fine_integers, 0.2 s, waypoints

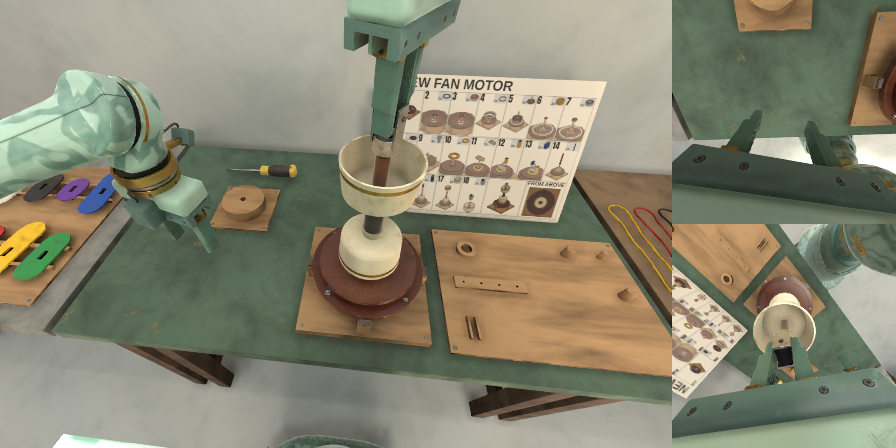R 436 -23 348, 1 0 -100, -86 51 -1, 21. L 407 265 140, 0 0 -100, -27 -96 1, 60. Base. Head 6 50. Camera 163 7 495, 64 6 -77, 10 -100 0
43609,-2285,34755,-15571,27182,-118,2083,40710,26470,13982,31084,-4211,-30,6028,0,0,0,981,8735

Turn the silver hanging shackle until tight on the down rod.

43675,-2221,34744,-11490,29087,-26,0,40706,26493,13972,31083,-4212,-31,6028,10,-1,1,998,8739
